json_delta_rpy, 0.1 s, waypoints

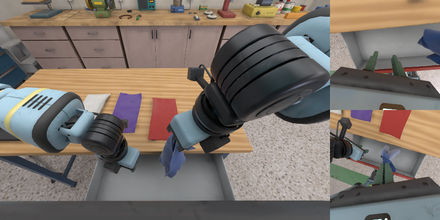R 312 -43 1081, 15 24 -96, 48 -87 -14, 3. L 315 131 901, -1 -1 -100, -30 -95 1, 39. Base. Head 0 49. Camera 170 0 1355, 66 0 -75, 0 -100 0

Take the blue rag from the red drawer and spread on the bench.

{"right": {"position": {"x": -1.1, "y": 0.1, "z": -0.3}, "grip": 0.05}, "left": {"position": {"x": -0.7, "y": 0.4, "z": 0.3}}, "base": {"forward": 0.2, "left": -0.2, "turn_left": 0.0}}
